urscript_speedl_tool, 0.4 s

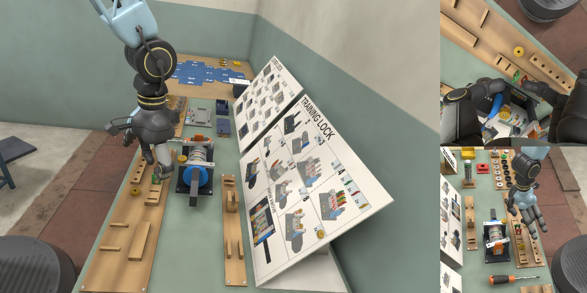R -120 409 498, 0 100 0, -58 0 82, 31, tips 0 -28 158, 30 124 157, 0 26 161, -30 124 157. Camera 487, 7 54 84, 99 -12 0

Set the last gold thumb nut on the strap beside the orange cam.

speedl(in_tool([0.108, 0.016, 0.099, -0.02, 0.00, 0.88]), a=5)
rq_move(202)
set_thumb([0.000, 0.000, 0.000])
set_index([0.000, 0.000, 0.000])
set_middle([0.000, 0.000, 0.000])
set_ring([0.000, 0.000, 0.000])
